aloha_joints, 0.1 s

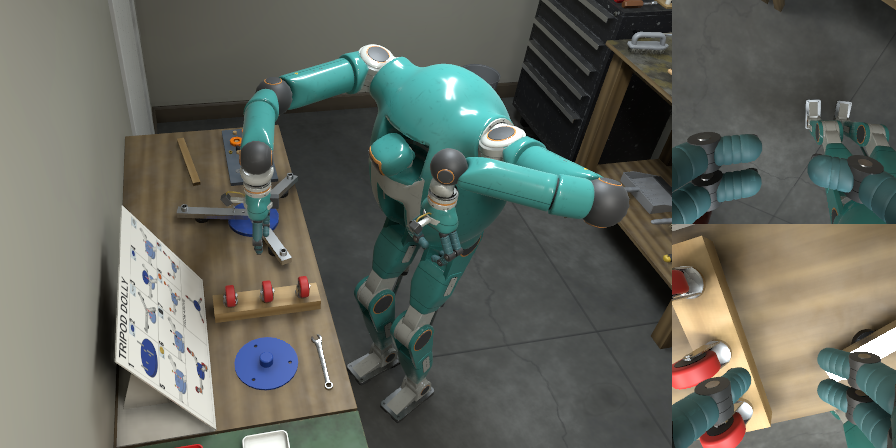R joints 98 26 -68 61 -90 94 3, 548 -12 141, 0 1 -100, -61 -79 -1, 43, tips 0 -30 145, 12 30 146, -12 30 147. L joints 87 98 -59 131 -67 92 -34, 309 304 213, 0 0 -100, 0 -100 0, 26, tips 0 23 129, 12 -21 131, -12 -21 131. Torso joints 482. Base. Camera 1143 955 1187, -49 -57 -66, -79 61 5
[1.524, 1.716, -1.033, 2.294, -1.177, 1.609, -0.598, 0.21, 0.000, 0.023, 0.129, 0.012, -0.021, 0.131, -0.012, -0.021, 0.131, 1.712, 0.454, -1.194, 1.061, -1.573, 1.648, 0.046, 0.34, 0.000, -0.030, 0.145, 0.012, 0.030, 0.146, -0.012, 0.030, 0.147, 0.482, 0.000, 0.000, 0.000]

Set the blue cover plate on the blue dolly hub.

[1.521, 1.719, -1.034, 2.291, -1.179, 1.607, -0.605, 0.21, 0.000, 0.023, 0.129, 0.012, -0.020, 0.130, -0.012, -0.020, 0.130, 1.714, 0.448, -1.195, 1.052, -1.573, 1.648, 0.043, 0.34, 0.000, -0.030, 0.145, 0.012, 0.030, 0.146, -0.012, 0.030, 0.146, 0.482, 0.001, 0.002, 0.000]
